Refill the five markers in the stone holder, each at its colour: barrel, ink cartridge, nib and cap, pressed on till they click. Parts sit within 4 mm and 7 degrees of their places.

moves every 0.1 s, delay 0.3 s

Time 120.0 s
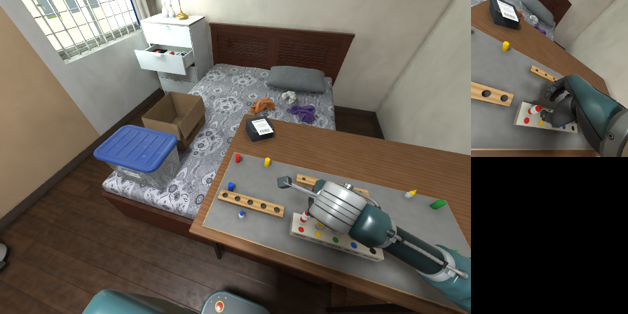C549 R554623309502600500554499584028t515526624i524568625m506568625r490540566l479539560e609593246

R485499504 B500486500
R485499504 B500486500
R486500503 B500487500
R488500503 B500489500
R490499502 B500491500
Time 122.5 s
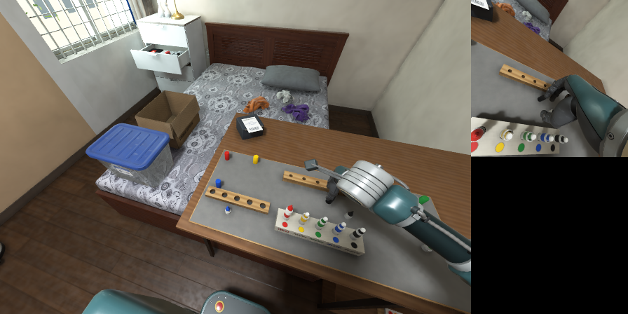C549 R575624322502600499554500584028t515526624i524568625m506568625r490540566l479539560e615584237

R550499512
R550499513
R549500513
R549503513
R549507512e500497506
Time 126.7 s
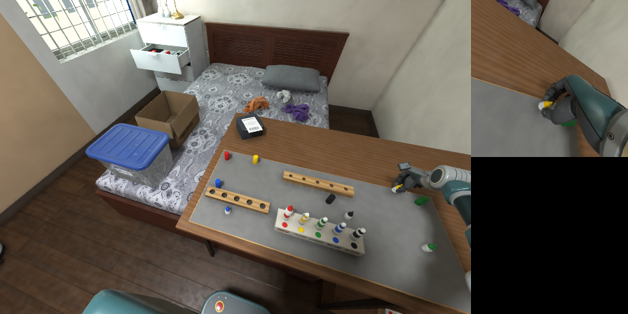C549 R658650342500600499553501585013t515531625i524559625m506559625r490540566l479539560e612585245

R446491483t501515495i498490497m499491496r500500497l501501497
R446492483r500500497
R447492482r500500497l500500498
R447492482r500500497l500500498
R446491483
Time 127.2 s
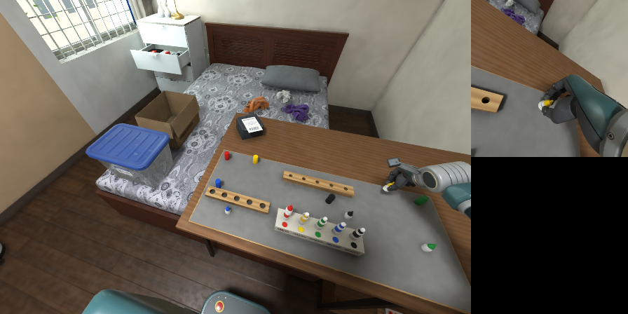C549 R636640335500600500553500585009t516535624i524560625m507558625r490540562l479539557e617581231

R446491483r500501497l500501498
R446492483e500499499
R446492483
R447491483499500500500t500515495r499501499l500501499
R447492482
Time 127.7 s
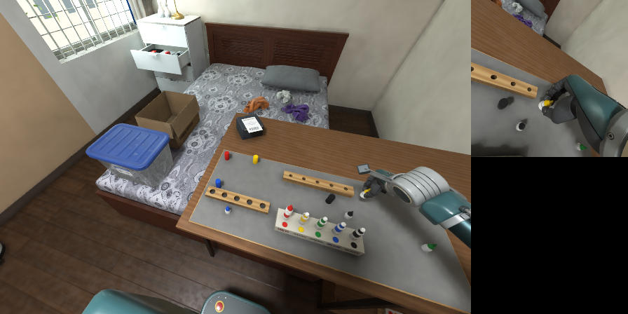C549 R608635326500600500553500585008t516535624i523560626m506557625r491540558l479540553e618581224

R447492482
R447492483r500502499l500501499
R447492483
R449492484e489515525
R458493486
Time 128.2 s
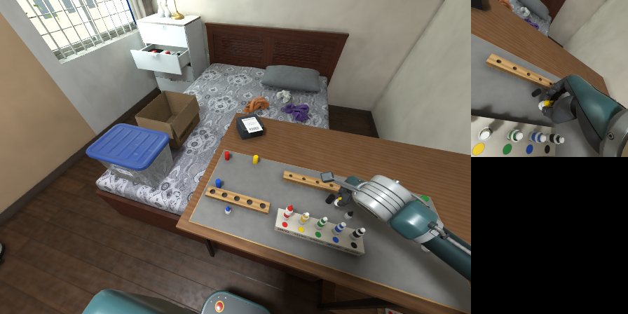C549 R580631316500600500554500584008t515535624i523560626m506557625r490541557l478541552e616584228

R469494490
R483497494t500512496i499493497m500493497
Rt499510497i499494498m500495498
hold
Rt500510497
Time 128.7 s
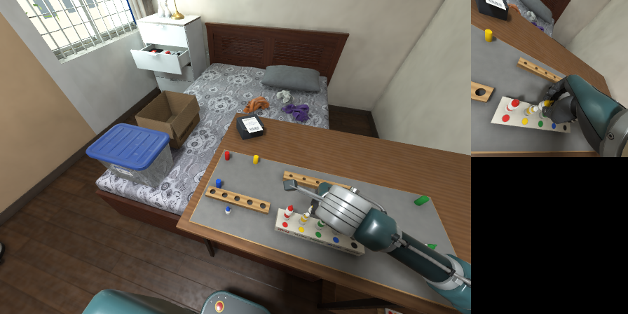C549 R557627309500600500554500584008t515535624i523560626m506557625r490543556l478542551e610593240

hold
hold
R498500500
R499501500
hold
hold
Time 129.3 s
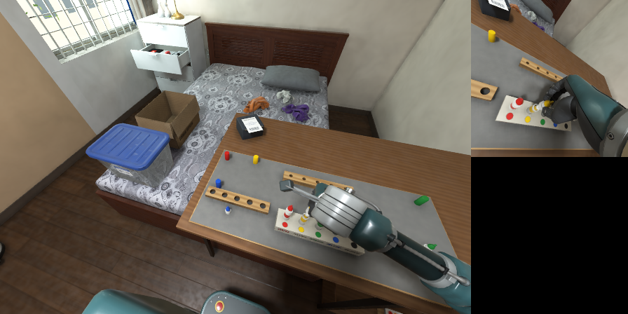C549 R555627308500600499553501584009t515534624i523560625m506557625r490543556l478542551e610593241

hold
R499505500t501513496i499493498m500493497
R499511500
R499513499i499493497
R499511499
R499510500
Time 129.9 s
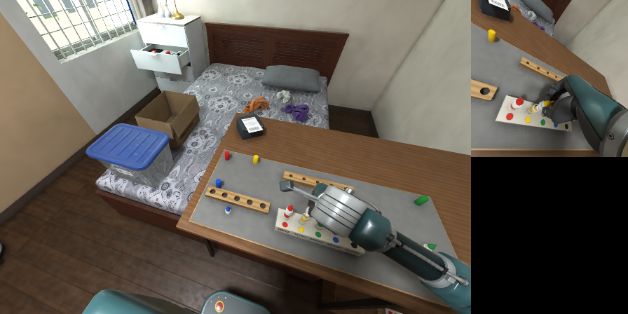C549 R556628309500600499553501585009t515534624i524560625m506557625r490543556l478542551e610594241

R498512500
R498512499
R498512499
R499514499t501515495m500493497
R499516498t502518494i499493498
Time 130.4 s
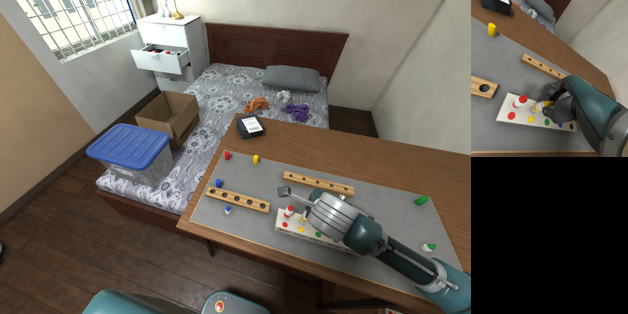C549 R556635309500600499553501585009t515534624i524559625m506557625r490543556l478542551e609596239

R499516498t503521492i499493498m500493498
R498514498t503523492i498493498
R498508498
R498501498
R498496498
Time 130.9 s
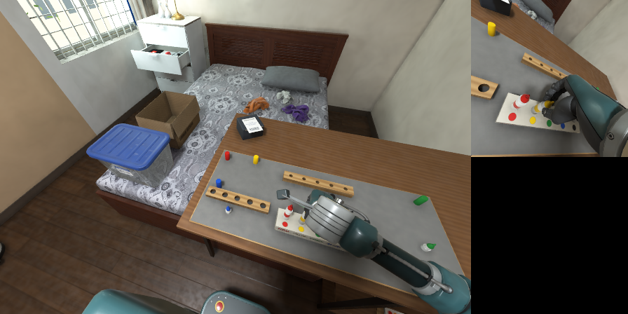C549 R556637310501600501553499584009t514533624i524557624m506555622r490543556l478542551e609597239

R498492498e504494502
R498492498t502520492i498490496m499491496
Rt501513495i499492497m499493497
hold
hold
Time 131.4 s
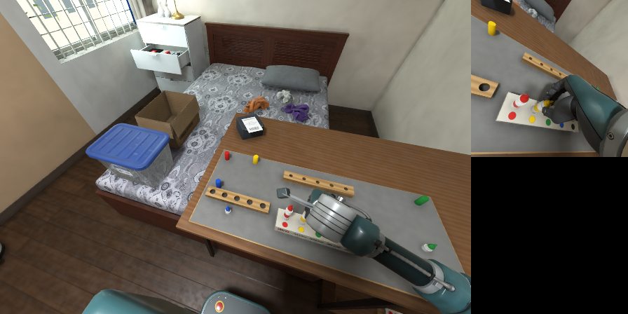C549 R555635309500600499553501585008t515535624i523560625m507556624r490543556l478542551e609596239

Ri499494498
R499500500
R499503500
R499506500t501511497i499495499m500496498
R498505499t500504499i500498499m500498499
R498503499t500499500i500501500m500501500
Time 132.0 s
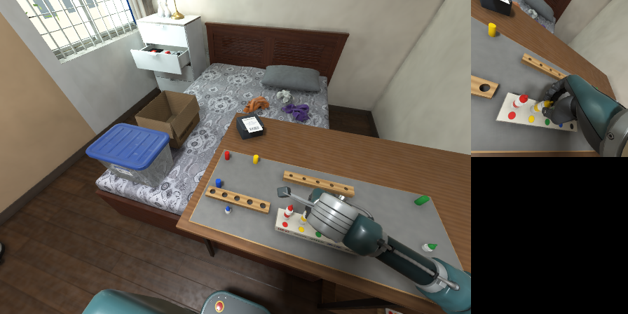C549 R555634308500600499553501585008t515534624i524559625m506555624r490543556l478542551e609595239

Rt500499500
Rt500499500i500502500m500503501
Rt500498500i500503500m500503501
R499498500i500502500m500503501
R499486500t500494500i500507500m500512501r500499502l500499501
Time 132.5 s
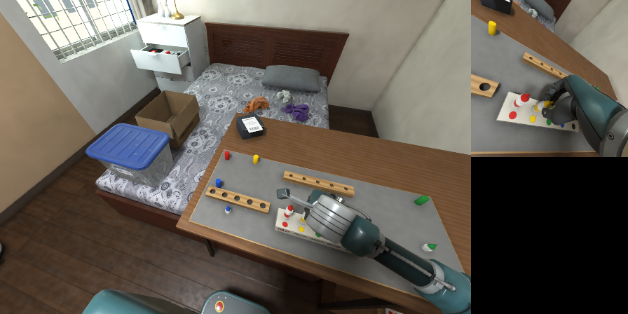C549 R555636309500600499553501585012t515531624i524560625m506556623r490543556l478542551e609596238

R500472499m500512501r500498506l501498505
R503461499m500508501r500499504l500499503
R510459497500502500500r500497504l501498505
R525472494500507500500r500498504l500499504
R539488492500513500500m501500500e516479473
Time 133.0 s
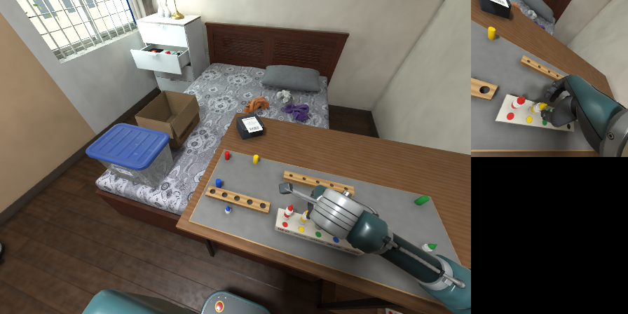C549 R556628308500600499553501585027t514526624i524567625m506568625r490541560l478540554e610594240

R547497490500516500500e516478466
R550500490500516500500r500500502l501500501e514478463
R551500490500515499500r500501501l501500501e511478464
R550499491500515499500r500501501e509477467
R550499491500516500500r500501501
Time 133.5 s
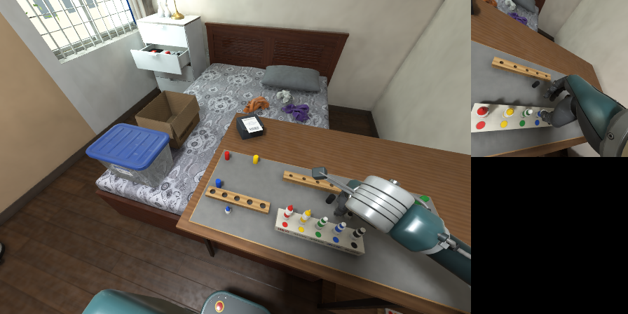C549 R574618305499600499569501573028t514525624i524568625m507569625r490539564l478539558e616584232

R550500490500516500500
R550503490500516499500
R550506490500516499500
R549511491500515499500
R547517491500514500500
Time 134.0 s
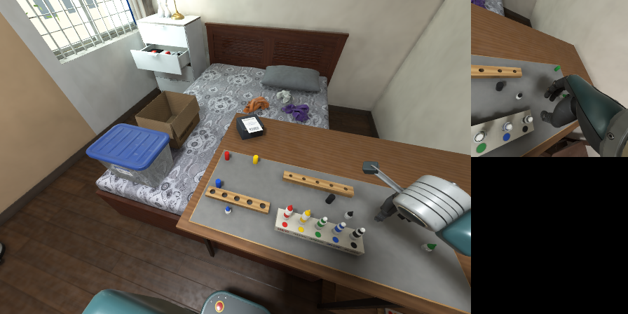C549 R603619300499600499587501549028t514525624i524568625m507569625r490540566l479539559e620573215

R544522491500513500500
R542526491500513499500
R542528491501513499500
R541528492501513499500
R541528491500512499500
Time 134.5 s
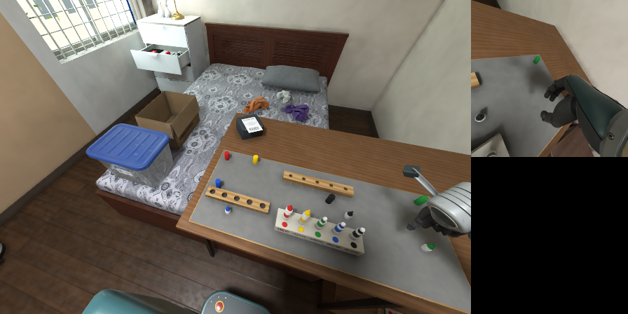C549 R629628296499600499597501524028t514525624i524568625m507569625r490540566l479539559e620568208

R539526492500512499500
R532521493500510499500
R523515495500507499500
R511508497500504500500
hold
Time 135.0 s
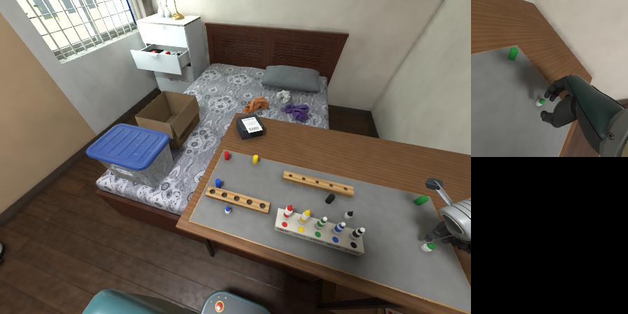C549 R651644291499600499600501501028t514525624i524568625m507569625r490540566l479539559e619573210

hold
hold
hold
hold
R500509499e500502503
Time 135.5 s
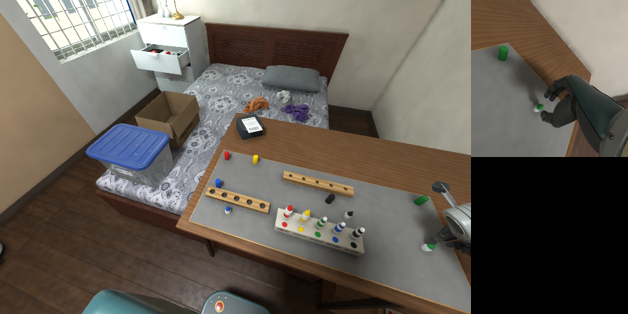C549 R656647290499600499600501496028t514525624i524568625m507569625r490540566l479539559e619575211

R500519499501500499500e499506504
R500524499e498509505
R499523498t501503500i500499500m500497500
R499514499t501506500i500496500m500495500
R499506499m500495500
R499501500t500505500i500496500m500495500
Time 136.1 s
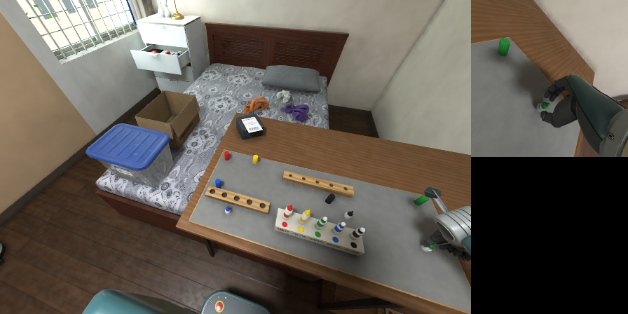C549 R656655290500600500600500496028t514525624i524568625m507569625r490540566l479539559e619577213

Rt500504500i500496500m500495500
Rt500504500i500496500m500495500
R499497499t500504500i500496500m500495500
R499485499t500499500i500496501m499500500
R498470499i500496500
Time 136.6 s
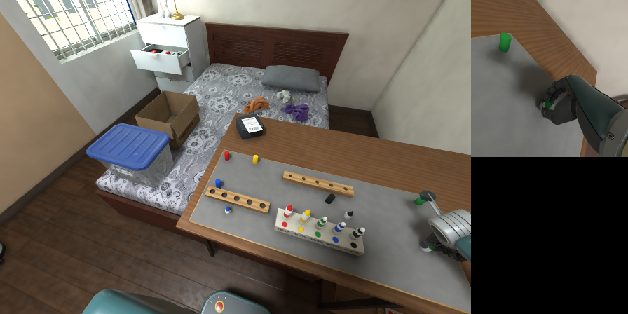C549 R656658290500600500600500496015t515532625i524562625m507561626r490540566l479539559e618579214

R496456499t500500499i499495500m500500499
R491450501i499494499
R482454502499498500500i500496500
R473464504499496500500t500508498i499498499m500497499r500500499
R469476505500490500500t501515496i499496498m499494498r500500497l500500498
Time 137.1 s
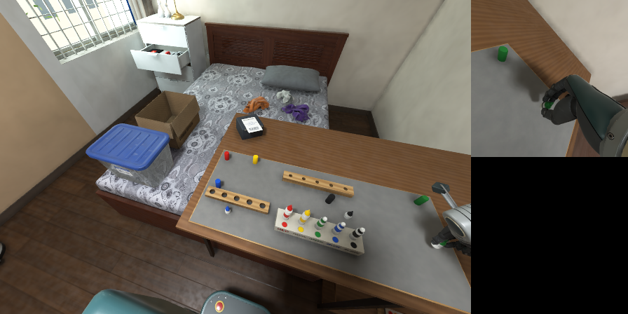C549 R655644290500600500600500496012t515531625i524557626m506561626r490540566l479539559e619574211

R468486505500485500500t502519494i498494496m499492496
R461493505500483501500t502514496i499494497m499493497r500500497l501500497
R452497507500482501500t501510497i499495498m500494497r500500497
R447498508500482500500l501501498
R446499508500482500500r500500497l500500498
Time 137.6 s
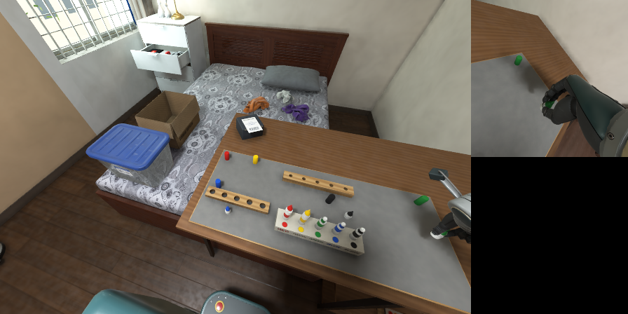C549 R641630293501600500599500513008t515534624i524555625m506560625r490540563l479539558e620568207

R446499508500482500500l500500498
R446498508500482500500r500500497l500500498
R446498508500482501500l500501498e500508510
R447498508500482501500r499501498l500501498
R447498508500482500500
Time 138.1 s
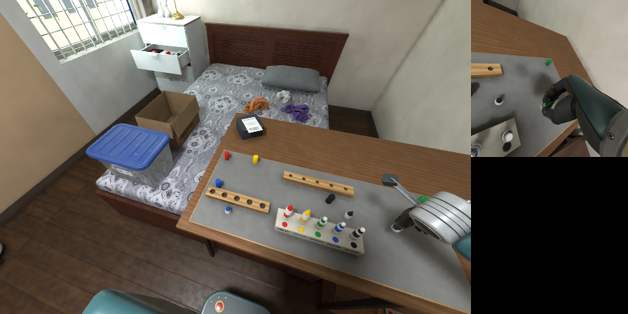C549 R613629297501600500589499546009t515534624i524555625m506560625r491540560l479540554e620569208

R446498508499482500500
R446498508500482500500r500501499l500501499
R449498508500483500500
R458498506500486500500
R469499504500490501500r500502499
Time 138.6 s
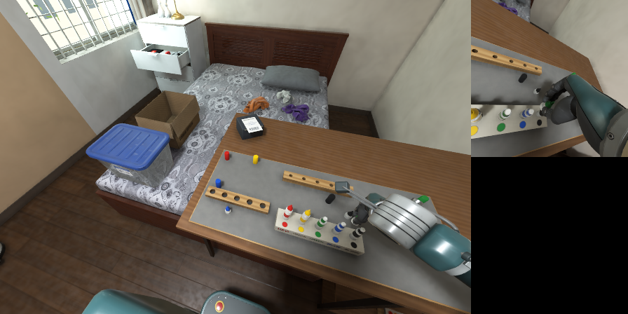C549 R584627302500600499569500573009t515534624i524555625m506560625r490541557l479541552e619578217

R483499501500495501500
R494499500
hold
hold
R499506502t501513496i498494498m500493497
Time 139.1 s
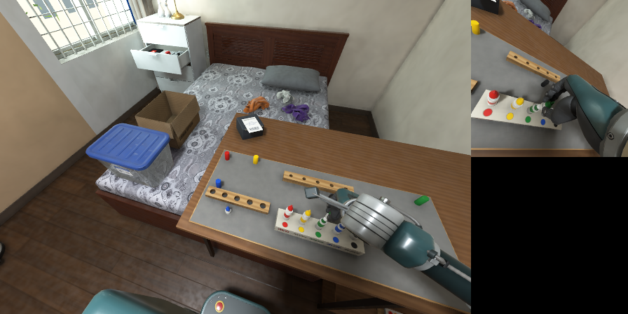C549 R568627304500600500553500584009t515534624i524555625m506560625r490543556l478542551e616587226

R499512504501500500500i498493498
R499513502m500492497
R499511500
R498511499e501499497
R498512498
R499512498
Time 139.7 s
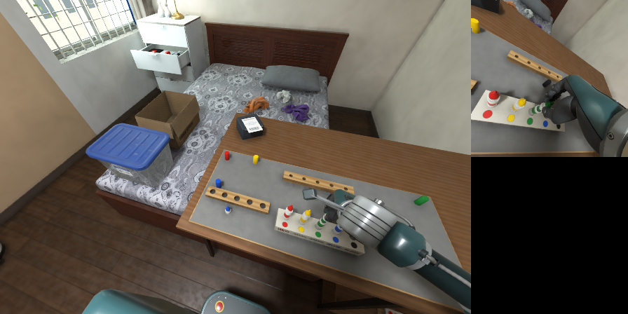C549 R568631305500600500553500584008t515534624i524555625m506560625r490543556l478542551e615588226

R499512499
R499514498t501515495
R499517498t501517494i499493497m499492497
Rt502521493i498493497
Rt502522492i498493497m500492499
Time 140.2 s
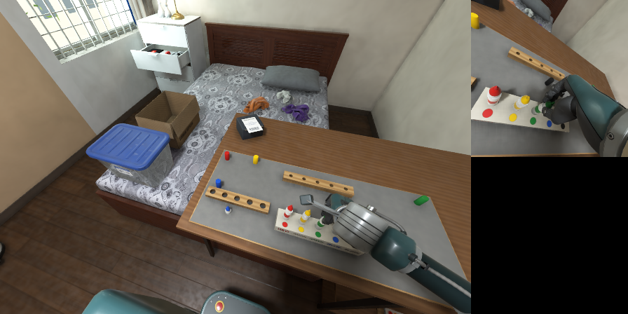C549 R568636306500600501554499584008t515534624i523554625m506559624r490543556l478542551e615589225

R499508498
R499502498
R499496499
R498493498
R498493499
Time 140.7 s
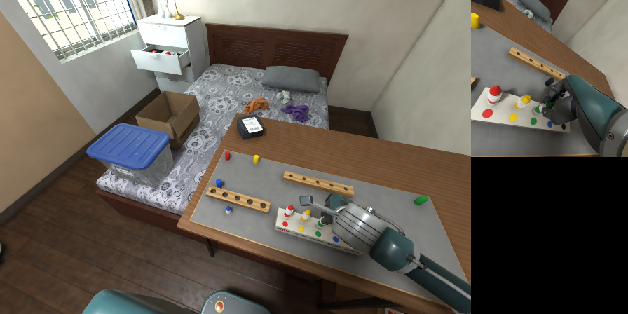C549 R569637306500600502553498585008t515533624i523553624m506558623r490543556l478542551e615590226

Rt501514496i499495498m499493497
R498498499
hold
hold
R499502499
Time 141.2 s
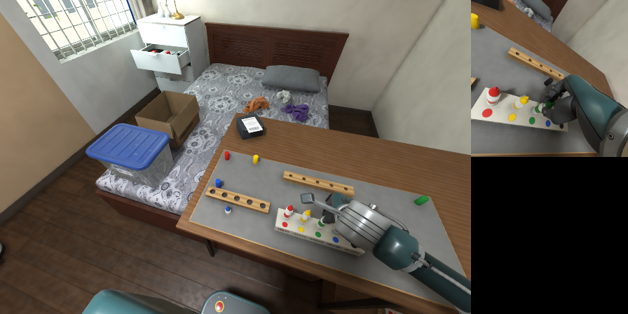C549 R568634305500600500554500584008t516533624i523554625m506558624r490543556l478542551e615589225

R499505499t500511496i499496498m500495498
R499505500t500504499i500499499m500498499
R498503500t500499500i500501500m500501500
Rt500499500i500501500
Rt500499499i500502500m500502500
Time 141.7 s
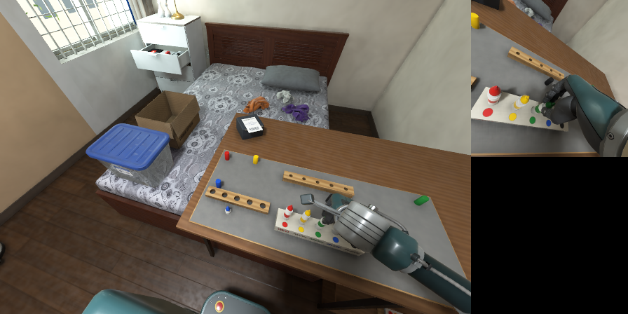C549 R568635305500600500554500584008t516533624i523554625m506558624r490543556l478542551e615589225

Rt500498500i500503500m500503501
R499498499t500498500m500503500
R499484499t500493500i500511500m500508500r500498504l500498502
R498469500t499495500i500510501m500506501l501497503
R494458501500499499500t499497500m500505501r500498507l501498505
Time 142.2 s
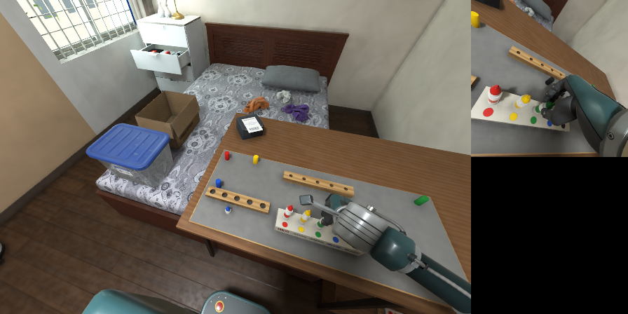C549 R568636305500600500554500584013t516530624i523557625m506560624r490543556l478542551e615589225

R488455502500497499500e502489519
R478469504500491500500e500493520
R469487506499485500500r500500502l500500502
R463497508499482500500r500500502
R459499509500481500500r500500502l500500502
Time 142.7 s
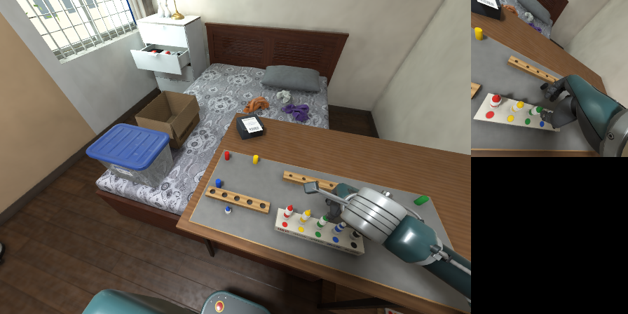C549 R566620306500600501552499585028t515525624i523568626m506568625r490541562l479539556e616586231

R457500508500481500500r500500502l500500502
R457500508500481500500
R457501509500481500500
R458504509500481501500
R458508508500481501500e485507521
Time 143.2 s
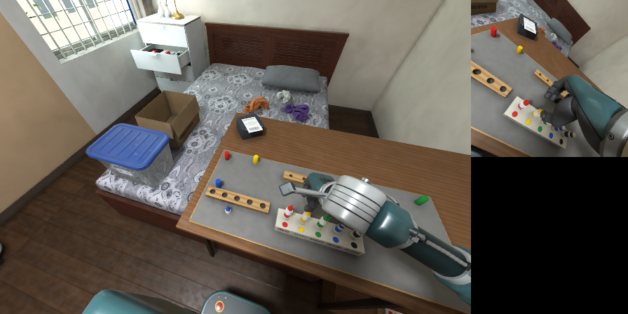C549 R547617310500600500522500598028t515525624i523568626m506568625r490541565l479539559e610590244

R458513508500481500500e484508520
R457520508500481500500e482512518
R456527509500482500500e480514516
R457532509500482501500
R457534508501481501500
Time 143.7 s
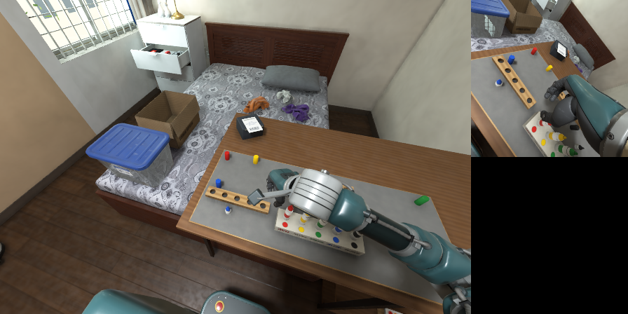C549 R524620315500600499486501599028t515525624i523568626m506568625r490541566l478539559e601595258

R458535508501481500500
R460534508500482500500
R467529507500485500500
R475521505500489501500
R487511502
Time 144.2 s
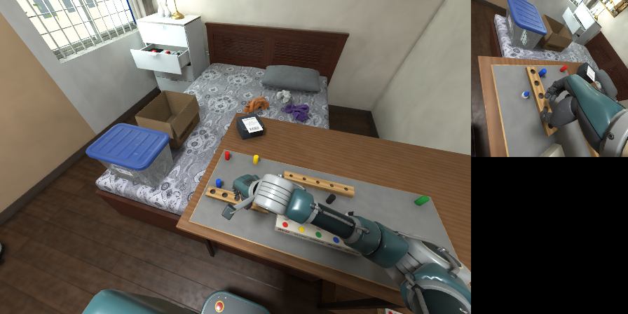C549 R501637319501600499452501588028t515525624i523568626m506568625r490541566l478539559e589603266

R496504500
R499500499501500500500
hold
hold
R498510500
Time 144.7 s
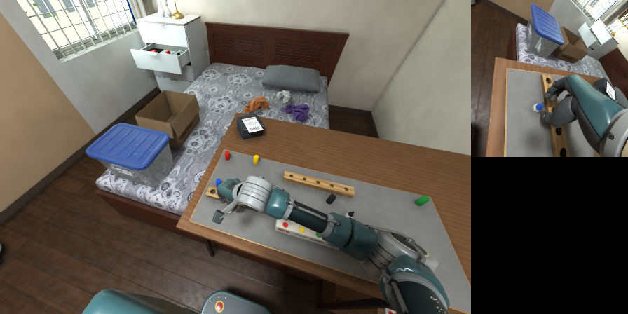C549 R491646322500600499438501579028t515525624i523568626m506568625r490541566l478539559e582606270

R498520500
R499525499
R499522499t500503500i501496500m500498500e499505495
R499515500500500500500t500505500i501494500m500495500
R499507500t500505500i500494500
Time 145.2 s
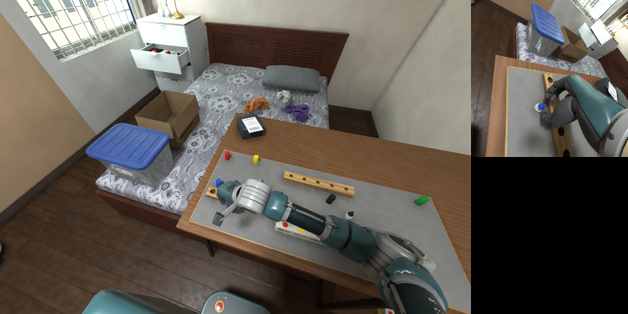C549 R491651322500600499438501579028t515525624i523568626m506568625r490541566l478539559e581608268

Rt500505500i500494500m500495500
Rt500504500i500494500m500495500
R499500499t500504500i500494500m500495500
R499498499t500505500i500493499m501495500
R499485499t500500499i499499499m501495500
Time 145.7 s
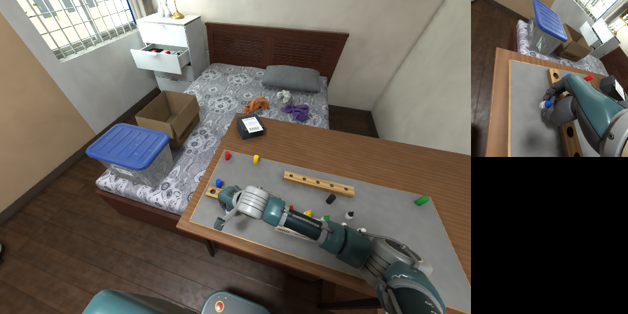C549 R491658322500600499438501579017t515530624i524561626m506563625r490541566l478539559e581610267

R499470500t500505499i499496499m500499499
R499458500t501512496i498494498m499497497r500500498l501500499
R499450500t502516496i499492498m499496497r500500497l501500497
R499446499t502514496
R502447499t502514496i498492497m500494498r500500497l501500497e504475518
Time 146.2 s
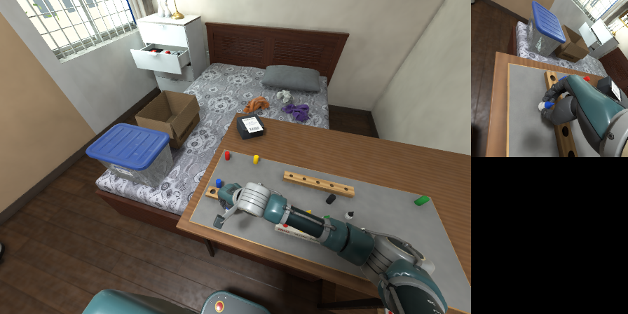C549 R491651322500600499438500579012t515531625i524557626m507558626r490541566l478539559e582608268

R511451497t502514495i498491496m500493497r500500497l501500497e511474511
R521457494500503500500t502516495m500492497e518477502
R527470492500509500500t502517494i498491496r500500497l500500498
R532483491499515500500m500492496l500500498
R539492490499517500500i497492497r500500497
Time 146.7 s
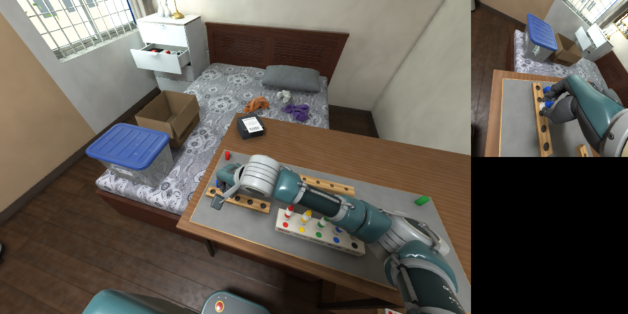C549 R493624321500600500438500579008t515534624i524556626m506559625r490540562l479539555e585596276

R546497488500517499500
R550500487500517499500r499501498l500501499
R550500487500518500500
R550500487500517500500
R550500487500517499500r500501499l500501499e528485456
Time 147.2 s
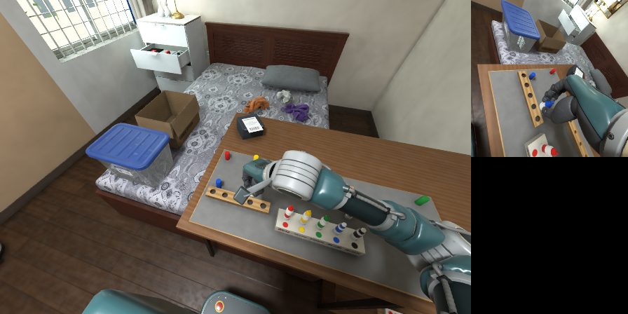C549 R513614316500600499460500592008t515534624i524556625m506559625r491540558l479539553e598591266

R550500487499517499500
R549500487499517499500
R545501488500517499500r500501499l500501500
R541503489500518500500
R540506489500516500500
